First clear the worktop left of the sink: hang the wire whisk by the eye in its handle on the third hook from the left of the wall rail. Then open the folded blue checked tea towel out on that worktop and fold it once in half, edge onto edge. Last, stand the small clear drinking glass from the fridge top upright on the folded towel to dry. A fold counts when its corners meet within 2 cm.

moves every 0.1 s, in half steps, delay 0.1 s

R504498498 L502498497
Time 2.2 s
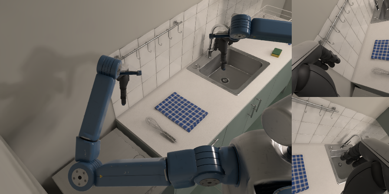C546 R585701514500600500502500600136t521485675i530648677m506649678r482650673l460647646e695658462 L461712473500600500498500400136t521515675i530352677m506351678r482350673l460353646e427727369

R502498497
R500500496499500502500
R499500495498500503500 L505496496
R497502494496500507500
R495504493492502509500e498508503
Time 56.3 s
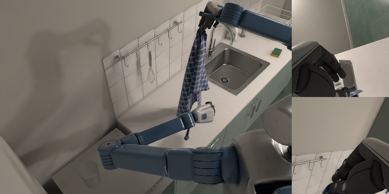C546 R564670542474588540516464592000t521553678i530571678m506569677r482570673l461573655e679670469 L570803511501557582400500501027t522455675i530408677m506406677r482405673l461401655e448751410

L513532567
L502536561501502498500
L497536554i500499500
L496534548
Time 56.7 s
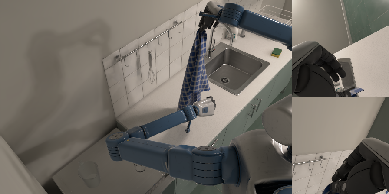C546 R564671542474588540516464592000t521553678i530571678m506569677r482570673l461573655e679670469 L572812527502558582400500502036t521462676i530405678m506405678r482404673l461401655e454753419

L496530539
L499524530
L498510515
hold
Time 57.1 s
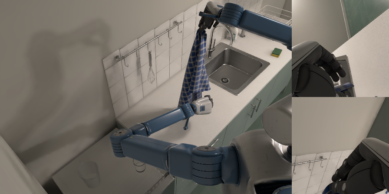C546 R564671542474588540516464592000t521553678i530571678m506569677r482570673l461573655e679670469 L572817535502558582400501502036t521462676i530405678m506405678r482404673l461401655e457754422

hold
hold
hold
hold
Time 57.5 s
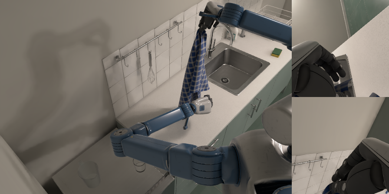C546 R564670542474588540516464592000t521553678i530571678m506569677r482570673l461573655e679670469 L571817534502558582400501502036t521462676i530405678m506405678r482404673l461401655e457754422

L503500499
hold
hold
Li500502500m500502500r500501500l500501500
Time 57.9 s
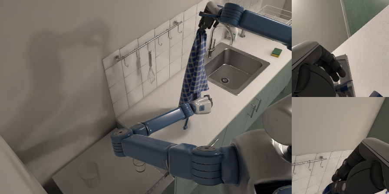C546 R564671542474588539516464592000t521553678i530571678m506569678r482570673l461573655e679670469 L571817535502558582400501502036t521462676i530405678m506405678r482404673l461401655e457754422

Lt500496500i500505500m500505500r500504500l500505500
Li500506500m500506500r500505500l500506500
Lt500496500i500506500m500506500r500505500l500506500
Lt500496501i500506500m500506500r500505500l500506500
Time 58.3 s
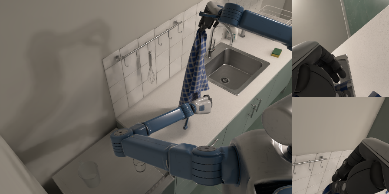C546 R564670542474588540516464592000t521553678i530571678m506569677r482570673l461573655e679670469 L571817535502558582400501502028t521459676i530410678m506410678r482408673l460406655e457754422

Lt500497501i500506500m500506500r500505500l501506500
Lt500496500i500506500m500506500r500505500l501506500
Lt500494500i500506500m500506500r500505500l500506500
Lt500493500i500506500m500506500r500505500l500506500
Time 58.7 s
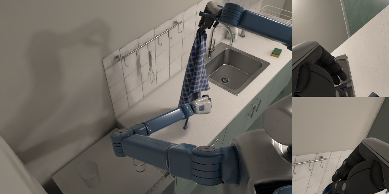C546 R564671542474588540516464592000t521553678i530571678m506569677r482570673l461573655e679670469 L571817535502558582400501502016t522455677i530417678m506417678r482414673l461413655e457754422

Lt500494500i500507500m500506500r500505500l500506500
Lt500494499i500507499m500506499r500505500l500506500
Lt500494499i500507499m500506499r500505500l500506500
Lt500494500i500506500m500506500r500505500l500506500
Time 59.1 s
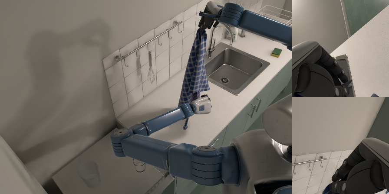C546 R564671542474588540516464592000t521553678i530571678m506569678r482570673l461573655e679670469 L571817535502558582400501502000t522447677i530426678m506425678r482421673l461422655e457754422

Li500505499m500505500r500505500l500505500
Lt500494498m500502499r500506500
Lt501477492i499514495m501507496r500506500
Lt503463484i498522491m501511494
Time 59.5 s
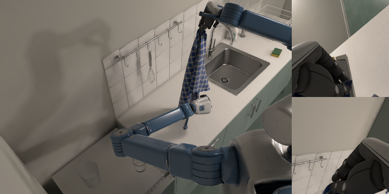C546 R564671542474588540516464592000t521553678i530571678m506569677r482570673l461573655e679670469 L571817535502558582400501502000t522447678i530426679m505427679r482427673l461427656e457754422

Lt504457481i497525490m501513494
Li495524490
Li494520491
Li497521491
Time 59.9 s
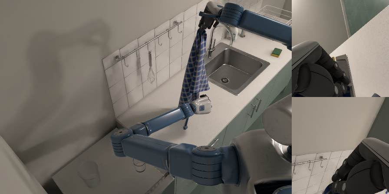C546 R564671542474588540516464592000t521553678i530571678m506569677r482570673l461573655e679670469 L571817535502558582400501502000t518442676i531431678m505427679r482430673l461427655e457754422

hold
hold
hold
hold
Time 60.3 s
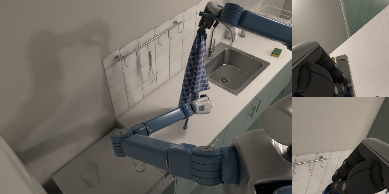C546 R564671542474588540516464592000t521553678i530571678m506569677r482570673l461573655e679670469 L571817535502558582400501502000t516442676i528430678m505427679r482430673l461427655e457754422

hold
hold
hold
hold
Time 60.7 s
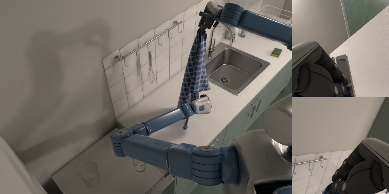C546 R564671542474588540516464592000t521553678i530571678m506569677r482570673l461573655e679670469 L571817535502558582400501502000t516442676i528430678m505427679r482430673l461427655e457754422

hold
hold
hold
hold
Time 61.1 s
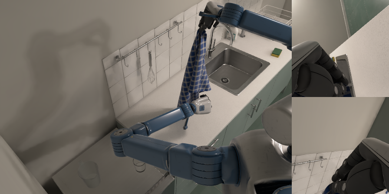C546 R564671542474588540516464592000t521553678i530571678m506569677r482570673l461573655e679670469 L571817535502558582400501502000t516442676i528430678m505427679r482430673l461427655e457754422

hold
hold
hold
R504498498 L500494496501500503500
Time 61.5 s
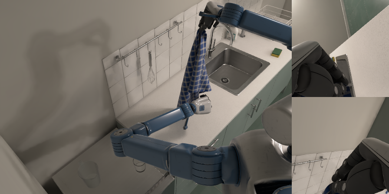C546 R564671542474588540516464592000t521553678i530571678m506569677r482570673l461573655e679670469 L571817535502558582400501502000t516442676i528430678m505427679r482430673l461427655e457754422

R503502506504496498500 L484482488499500506500
R503506520506492497500 L465466480498500508500
R504512530510490494500 L444450473496498511500
R503516536513488494500 L431440468495498518500
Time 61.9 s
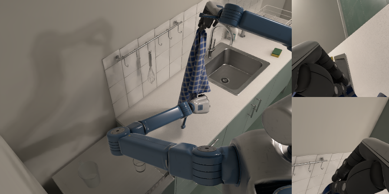C546 R564673548475587543509458590000t521553678i530571678m506569677r482570673l461573655e680672469 L562810530497559581400493502000t516442676i528430678m505427679r482430673l461427655e451746420

R501516539514486492500e510518503 L426434465494498519500
R502518540514486492500 L426432465494498519500
R504518541516486493500 L426432465492498518500
R504518541515486495500 L423434465492498518500
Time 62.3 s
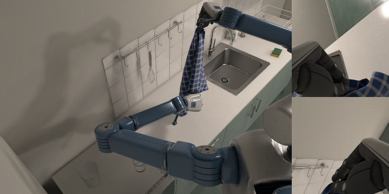C546 R563677556476585548498450587000t520553678i530571678m506569677r482570673l461573655e682676470 L547798523490561579402481502000t516442676i528431678m505427679r482430673l461427655e441729413

R504518541515486495500 L423434465494498519500
R503520543516484493500 L424432468493500521500
R502526545516484493500e507526504 L422432472490500522500
R504530546516486493500 L421432473490500522500
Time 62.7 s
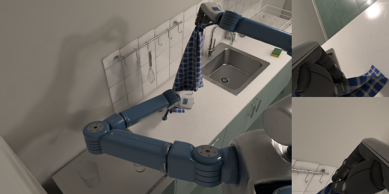C546 R563682567476581553485443580000t520553678i530571678m506569677r482570673l461573655e685681470 L530784516481562576406467503000t516442676i528431678m505427679r482430673l461427655e433716403

R505534549517486494500 L419434477490502522500
R502538549517484494500 L419434481488504521500
R503544552516484493500 L417434488487504523500
R502548554517482491500 L414434493486504524500
